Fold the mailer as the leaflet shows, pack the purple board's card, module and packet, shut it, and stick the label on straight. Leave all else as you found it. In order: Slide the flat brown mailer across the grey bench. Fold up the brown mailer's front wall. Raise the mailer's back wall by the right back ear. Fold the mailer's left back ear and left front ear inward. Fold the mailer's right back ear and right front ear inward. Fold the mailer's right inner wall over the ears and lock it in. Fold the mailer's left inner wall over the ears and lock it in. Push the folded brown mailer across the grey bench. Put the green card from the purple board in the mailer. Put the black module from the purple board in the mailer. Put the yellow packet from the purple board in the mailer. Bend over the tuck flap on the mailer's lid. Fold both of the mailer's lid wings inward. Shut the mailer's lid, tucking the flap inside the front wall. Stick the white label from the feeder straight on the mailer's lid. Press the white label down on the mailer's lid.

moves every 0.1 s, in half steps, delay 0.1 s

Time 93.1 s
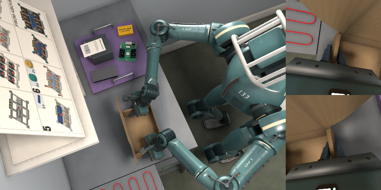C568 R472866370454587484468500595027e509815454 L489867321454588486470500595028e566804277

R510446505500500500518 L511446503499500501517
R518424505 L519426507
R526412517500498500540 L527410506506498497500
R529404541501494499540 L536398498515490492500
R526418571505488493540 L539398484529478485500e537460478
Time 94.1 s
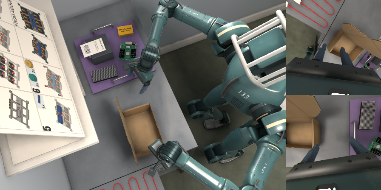C568 R479839405472594480439499579107e521805485 L504827311479595522429469564045e581793267

R471496629522434480500 L493452477564450466500
R469498627525428480500 L466456495564452466500
R468508626525428483500 L446456511564452466500
R468526620526432487500 L434460519563450465500
R473542610525442491500 L432460521560452468500
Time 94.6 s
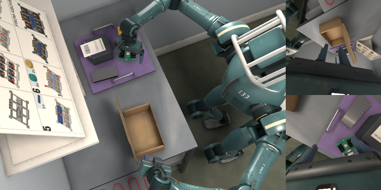C568 R472839435495599489406500535109e526805491 L497816309486577562405473512034e577796269

R477552594517460495500 L437464519555456472500
R481554574510478499500 L445470517548462476500
R487548555506488500500 L455476513539470481500
R492532536504492502500 L470484508526478487500
R496514517 L486492502
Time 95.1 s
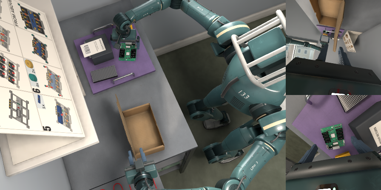C568 R467852456500600500400500508109e530809496 L482808314475548584404501471034e568800275

L497498500
R499500499 L500500500500500500500
hold
R500516500499500499492e500496500 Le500502500
R503546503
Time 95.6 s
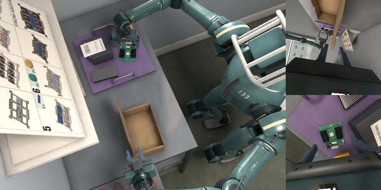C568 R466854456500600500400500507108e530809496 L481807314474547584405502469034e568801275

R503566503
R501566501501500499500
R500550500
R500532500
R500518500499500501481
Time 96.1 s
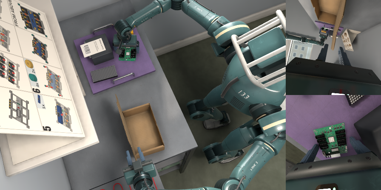C568 R466867457501600500400501507101e531812496 L481807314474547584405502469034e568801275

hold
hold
R501504501501500499500
hold
hold
R503492500
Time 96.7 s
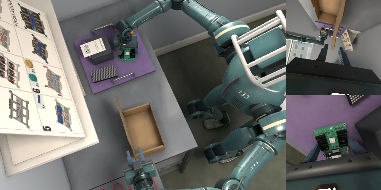C568 R466868457500600500400500508088e531812497 L481807314474547584405502470034e568801275

R500468500
R500432497
R500400492500496500500
R506390473500478500500
R513404440500448500500
